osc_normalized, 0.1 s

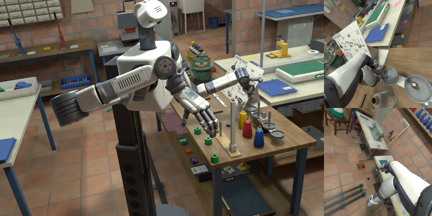R 359 -420 476, 0 -1 -100, 96 -29 0, 96, tips 15 -12 123, 21 106 124, 4 106 125, -13 107 122, -28 104 102. L 479 555 135, 3 3 -100, -25 -97 -4, 4, tips 15 -36 124, 24 -55 126, 6 -54 125, -10 -43 56, -22 -42 51. Base. Camera 549 -1262 976, -31 84 -44, 95 30 -10

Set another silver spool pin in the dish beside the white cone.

[0.000, 0.000, 0.000, 0.000, 0.000, 0.000, -1.00, 0.000, 0.000, 0.000, 0.000, 0.000, 0.000, 0.000, 0.000, 0.000, 0.000, 0.000, 0.000, 0.000, 0.000, 0.000, 0.010, 0.003, -0.029, 0.000, 0.000, 0.000, 1.00, 0.000, 0.000, 0.000, 0.000, 0.000, 0.000, 0.000, 0.000, 0.000, 0.000, 0.000, 0.000, 0.000, 0.000, 0.000, 0.000, 0.000, 0.000]
